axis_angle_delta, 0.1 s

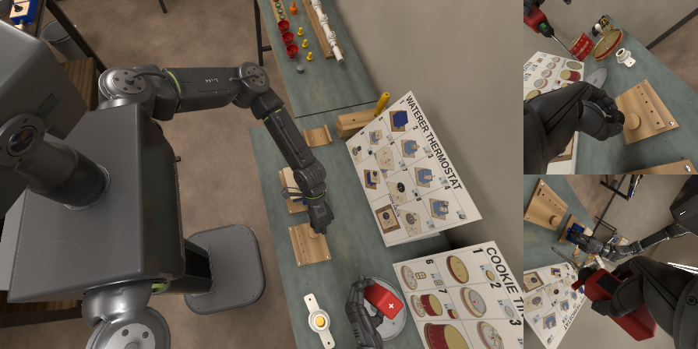R 494 -229 291, 79 56 -26, -58 82 0, 36, tips 20 12 104, 18 62 107, 3 59 107, -10 56 102, -24 83 88. L 444 -16 101, 1 0 -100, -20 98 0, 22, tips 13 -22 104, 20 -56 105, 5 -56 105, -8 -34 50, -16 -29 51. Base. Camera 286 -184 953, 3 40 -92, 98 -20 -6

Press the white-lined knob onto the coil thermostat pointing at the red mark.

right position: 0.0 0.0 0.1; rotation: -0.94 0.14 -0.32 0.1; gripper: 2.1; thumb: -0.3 2.5 -0.6; index: 0.0 -1.2 -0.2; middle: 0.0 -0.9 -0.3; ring: -0.1 -0.4 -0.1; little: 0.0 0.0 0.0
left position: 0.2 5.0 2.9; rotation: 0.00 0.00 1.00 12.5; gripper: 0.7; thumb: 0.2 -2.4 -0.9; index: -0.2 1.3 -0.4; middle: 0.0 1.3 -0.5; ring: 0.0 0.0 0.0; little: 0.1 0.0 0.0
base: 0.0 0.0 0.0
